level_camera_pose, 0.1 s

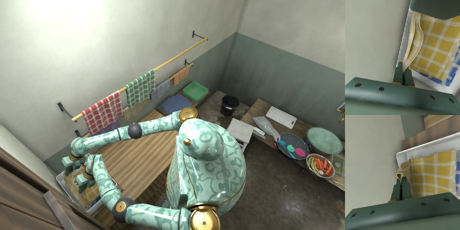R -541 1007 409, -48 78 -39, 52 61 59, 3. L -438 1010 319, -47 80 -38, 53 60 60, 3. Base. Camera 2275, 3 76 65, 100 -4 0
R365752352452578461552561559003 L390752330453580462553560560003 B500500500

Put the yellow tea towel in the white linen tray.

R368754356457583465556555562000 L394755334457584466556554563000
